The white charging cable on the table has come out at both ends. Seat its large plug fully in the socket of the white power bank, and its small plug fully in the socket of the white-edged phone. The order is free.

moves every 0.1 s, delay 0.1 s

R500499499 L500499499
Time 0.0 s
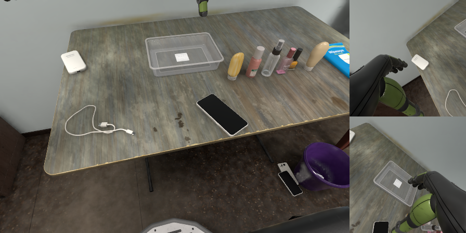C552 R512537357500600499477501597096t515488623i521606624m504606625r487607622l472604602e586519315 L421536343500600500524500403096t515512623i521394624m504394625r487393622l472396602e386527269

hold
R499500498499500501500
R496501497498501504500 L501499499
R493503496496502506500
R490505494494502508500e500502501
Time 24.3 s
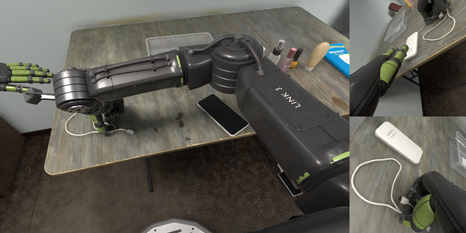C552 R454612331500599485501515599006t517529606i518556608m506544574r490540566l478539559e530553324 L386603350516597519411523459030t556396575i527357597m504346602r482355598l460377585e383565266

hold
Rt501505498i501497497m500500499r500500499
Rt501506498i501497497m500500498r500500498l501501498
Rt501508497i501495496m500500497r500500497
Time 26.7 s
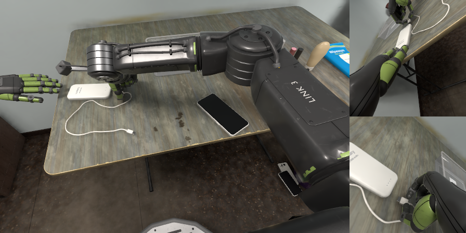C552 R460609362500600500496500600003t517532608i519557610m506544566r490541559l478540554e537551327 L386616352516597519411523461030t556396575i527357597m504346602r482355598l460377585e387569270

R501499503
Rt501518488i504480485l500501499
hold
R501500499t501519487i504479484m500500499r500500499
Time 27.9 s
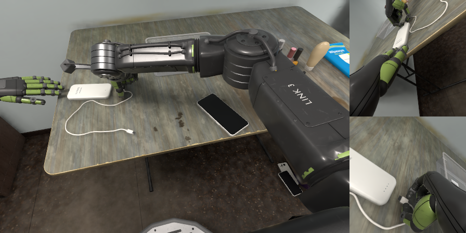C552 R460611365500600500496500600004t518532608i518557610m506545564r490543557l478541552e537552327 L386617352517597518410523462030t556396575i527357597m504346602r482355598l460377585e388569272

Rt502517490i504482488
R501502500t500504498i501495498m500500501r500501500
Rt500498500i500501500m500500501r500500501
Rt500495501i499504500
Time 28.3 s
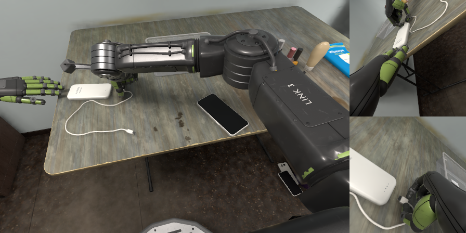C552 R460611366500600500496500600004t518532608i518557610m506545564r490543557l478541551e537552327 L386617352517597518410523462030t556396575i527357597m504346602r482355598l460377585e388569272

R501502499t500493501i499509499m500500501r500499501l500500501
Ri499508499m500499505r500498503
Rt500500498i500504499m500500506r500499503l501498505
Rt500504498i500500499m500500506l501499504
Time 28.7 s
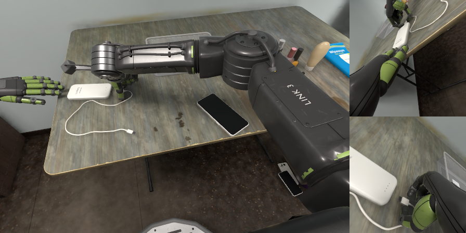C552 R460612365500600500496500600014t518525609i517565609m506544567r490541559l478541552e537553326 L386617352517597518410523462030t556396575i527357597m504346602r482355598l460377585e388569271

Rt500505498m500500505r500498504
R501500500i500499499m500499504r500498504l500500502
Rm500500502
R501501499i500499500m500500502r500500502l500500502
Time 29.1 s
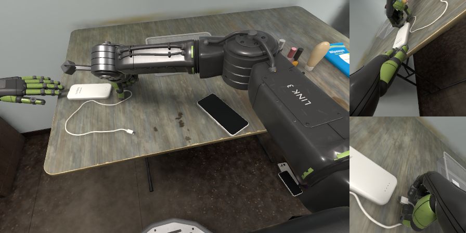C552 R460612365500600500496500600009t518530607i518564608m506543573r490539563l478540557e537553326 L386617352517597518410523462030t556396575i527357597m504346602r482355598l460377585e388569271

Rr500500502
R501500499
Rr500501501l501500501
Rr500501501
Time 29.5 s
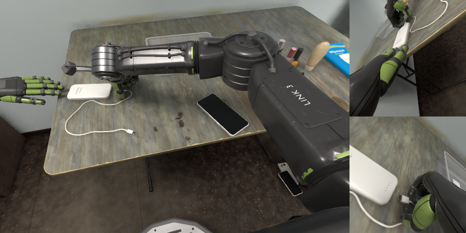C552 R460613365500600500496500600008t518531607i518563608m507543574r490539565l478540558e537553326 L386617352517597518410523462030t556396575i527357597m504346602r482355598l460377585e388569271

hold
Rl500499501
hold
R500499500500497500500
R499499500500490500500
R498499500500487501500
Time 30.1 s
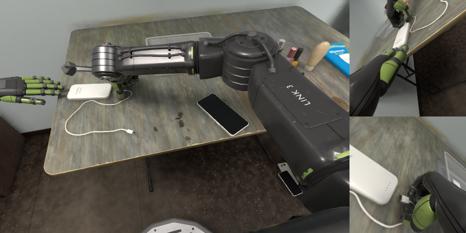C552 R460613365500600500492500600008t518531607i518563608m507543574r490540566l479539560e538553327 L386617352517597518410523462030t556396575i527357597m504346602r482355598l460377585e388569271

R499499500500491501500
hold
R501499499
hold
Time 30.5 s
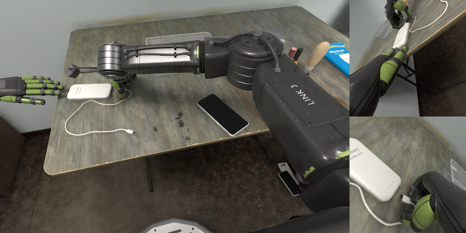C552 R459613366500600500482500598008t518531607i518563608m507543574r490540566l479539560e539554327 L386617352517597518410523462030t556396575i527357597m504346602r482355598l460377585e388569271

hold
hold
hold
hold
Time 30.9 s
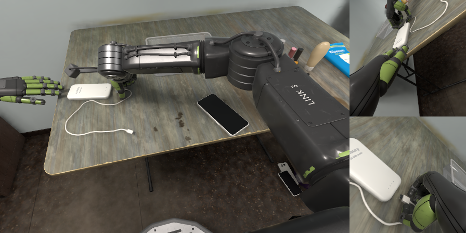C552 R459613365500600500482500598008t518531607i518563608m507543574r490540566l479539560e539554327 L386617352517597518410523462030t556396575i527357597m504346602r482355598l460377585e388569271

Rt500505500i501495500
hold
Ri501495500
Rt500500499i500498499
Rt501510494i502490494m500500498r500500498l500500498
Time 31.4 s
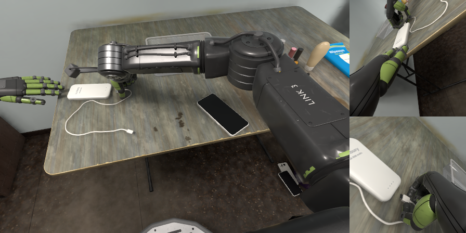C552 R459613366500600500482500598004t518533607i518560609m507544574r490540566l479539560e540554327 L386617352517597518410523462030t556396575i527357597m504346602r482355598l460377585e388569271

Rt503519488i504482488m500500497r500500497l501500497
Rt503523485i504479485m500500497
R501499499m500500497r500500497l501501497
Ri505478485m500500497r500500497
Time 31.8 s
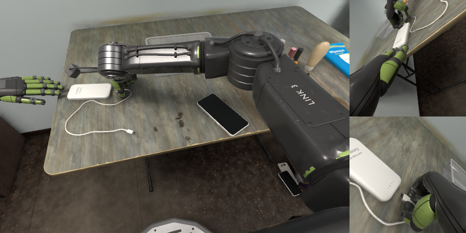C552 R459613366500600500482500598001t518536605i518559607m507544572r490540564l479539557e540554327 L386617352517597518410523462030t556396575i527357597m504346602r482355598l460377585e388569271

Rt502520489m500500497l500500498
Rm500500497r500500497l500500498
R501499500502501500500i505477484m500500497l500500498 L501499499
R499499498506504500500 L503501499e500497499
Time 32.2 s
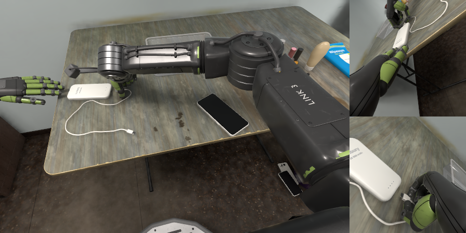C552 R459613366500600500482500598000t518537604i518560608m507544568r490540560l479540554e539554327 L386617352517597518410523462030t556396575i527357597m504346602r482355598l460377585e388569271

R496499496510507499500i505477483m500500497r500501497l500501498 L505503499e500499498
R495499495512509499500 L505503499
R496498496511508500500 L505504499
Rm500501498r499501499l500501499 L505503499
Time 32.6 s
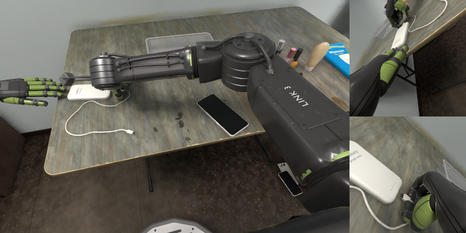C552 R457613365502599515492485599000t518537604i519559608m507544565r490541557l479541552e534554326 L388619352517597518410523462030t556396575i527357597m504346602r482355598l460377585e387570271

R500499499 L505503499500499500500
hold
Rr500501499
hold
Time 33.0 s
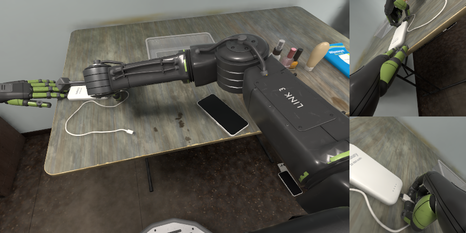C552 R457613365502598518494482598000t518537604i519559608m507545563r490542557l478542551e533554326 L389621352517597519411523461030t556396575i527357597m504346601r482355598l460377585e387571270

hold
R500498499502501502500e499499500
R499497499504502504500e499498500 Le501499501
R498497498
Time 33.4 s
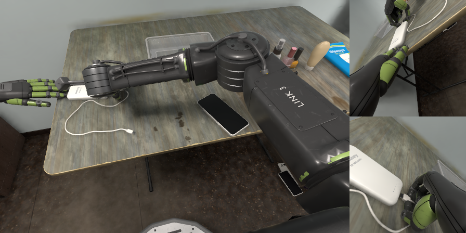C552 R456612365499598520496480598000t517537604i519559608m507545563r490542556l478542551e533553326 L389620352517597518411523461030t556396575i527356597m504346601r482355598l460377585e387571270

R498498499 Lm500501501
R499501499 L502500499
R499499500
hold
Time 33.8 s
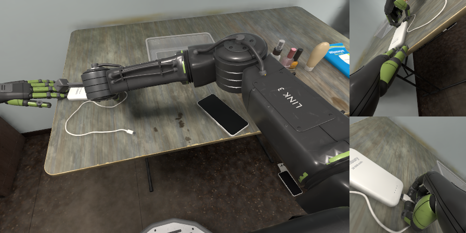C552 R455613365499598521496479598000t517537604i519559608m507545563r490542556l478542551e532554325 L389621352517597519411523461030t556396575i527356597m504347602r482355598l460377585e387571270

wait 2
Rt503519490i505477482r500501500
hold
R500498499
hold
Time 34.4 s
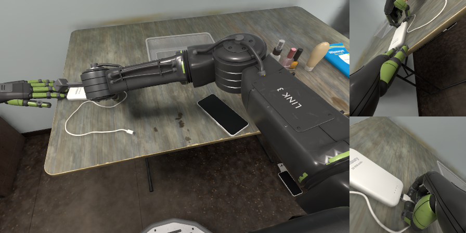C552 R455613365499598521496479598001t517536605i519559607m507545563r490543556l478542551e532554325 L389621352517597519411523461030t556396575i527356597m504347602r482355598l460377585e387571270

Rt504521488i505478483
hold
hold
R502499500496502502500
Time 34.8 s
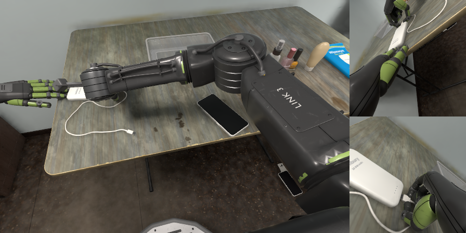C552 R455613365499598521496479598001t517535606i519558607m507545563r490543556l478542551e532554325 L389621352517597519411523461030t556396575i527356597m504347602r482355598l460377585e387571270

R503499500492505504500
R504499501491506505500
R503499501491505505500
R502499500494503503500
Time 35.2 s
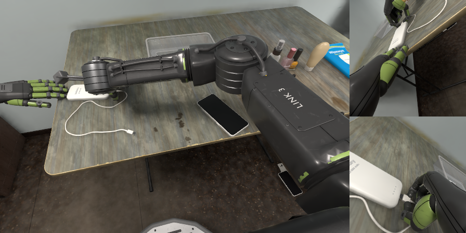C552 R456613365494599511504489599001t517535606i519558607m507545563r490543556l478542551e534555326 L389621352517597519411523461030t556396575i527356597m504347602r482355598l460377585e387571270

R501499499
hold
hold
R501499499499499500500
R500499499
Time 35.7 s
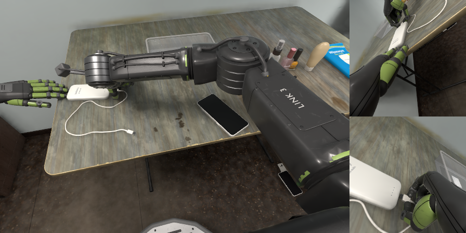C552 R456613364493599507505493600001t517535606i519558607m507545563r490543556l478542551e534555326 L389621352517597519411523461030t556396575i527356597m504347602r482355598l460377585e387571270

R500499499499499500500
R499499499
R498498499
R498498499
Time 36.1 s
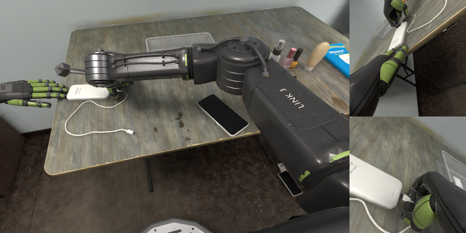C552 R455613364493600505504495600001t517535606i519558607m507545563r490543556l478542551e534555326 L389621352517597519411523461030t556396575i527356597m504347602r482355598l460377585e387571270

hold
hold
R500498499
R499498499
R498499499500501501500 L503499499m501500500
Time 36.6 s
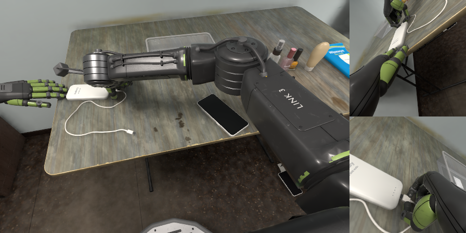C552 R454613364493600505504495600001t517535606i519558607m507545563r490543556l478542551e533555325 L389621352517597519411523461029t556396575i527356597m503347602r482355598l460377585e387571270

R498499499500502501500 L504499499
R498498499500503500500 L506499500m502499499
R497498499500503500500 L507499500m503499499
Rt505522487i505479485
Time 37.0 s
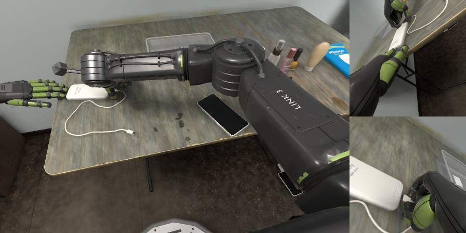C552 R454613365493600506508495600001t516535606i518558607m507545563r490543556l478542551e531556325 L389621352517597519411524460029t556396575i526357598m502348603r482355598l460377585e386571269

Lm504498498
Li501499499
Li501499498m505497497
L505499500500502502500m505497496
R498499498500501500500 Lm506496496
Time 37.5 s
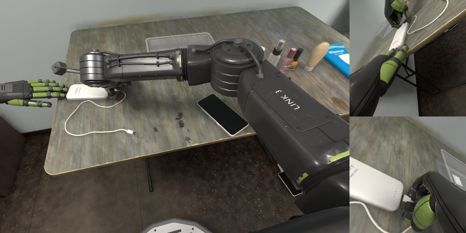C552 R454613364493600506509495600001t516536606i518558607m507545563r490543556l478542551e531556325 L389621352517597519412524460028t556396575i526357597m502348604r482355598l460377585e386571269

R497499498500502500500
R495499498500503500500e491507496 L506500499i501500499m506496495
R493498497500503500500e490510495 L508499499i501500500m507496495
R492499497500503500500e487505495 L509499500
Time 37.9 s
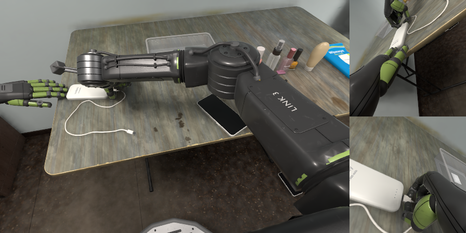C552 R453613365493600506513495599001t516536606i518558607m507545563r490543556l478542551e529558324 L389621352517597519412524459028t556396575i526358597m502349604r482355598l460377585e386572268

R491499497500502501500e488503495 L510500500m508495494
R489499497500502501500e487502494 L512500500i501500500m508495494
R490499497500502500500e486501494 L512500500i502499500
R490499495t507522485i505479486e488501495 Lm509493491
